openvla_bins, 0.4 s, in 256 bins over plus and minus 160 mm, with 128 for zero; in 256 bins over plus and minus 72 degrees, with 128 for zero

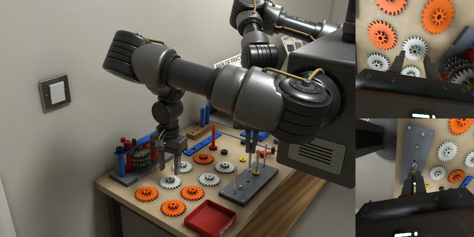R 226 93 1084, 2 90 43, -97 -10 24, 7. L -26 162 1138, 2 91 42, -87 -20 46, 45. Base. Camera 1487, -2 -91 -42

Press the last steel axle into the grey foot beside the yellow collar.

129 142 133 128 128 128 0 128 128 128 128 128 128 105 128 128 128
